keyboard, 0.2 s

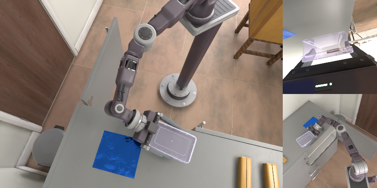R 107 653 81, 79 50 -35, 40 0 91, 106. Camera 1537, -1 92 39, 100 1 0

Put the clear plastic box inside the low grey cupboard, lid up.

> x6
